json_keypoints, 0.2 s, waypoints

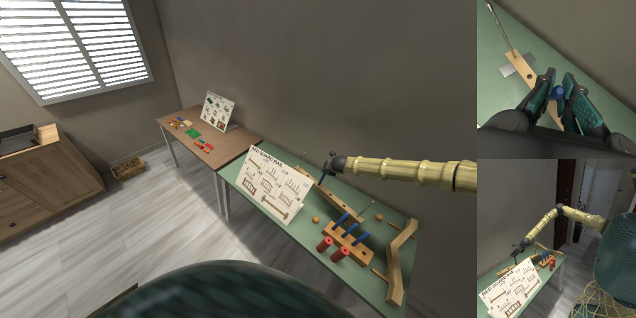R 931 -240 190, 65 -2 -76, -2 -100 1, 14. Base. Camera 128 28 883, 69 26 -68, 35 -94 0
{"arm": {"points": [853.5, -237.3, 281.6, 931.5, -222.4, 190.0, 930.8, -256.8, 190.2]}, "base": [0.0, 0.0, 0.000]}

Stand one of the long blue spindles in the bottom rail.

{"arm": {"points": [854.5, -237.7, 282.8, 931.9, -214.4, 190.5, 930.8, -266.0, 190.9]}}
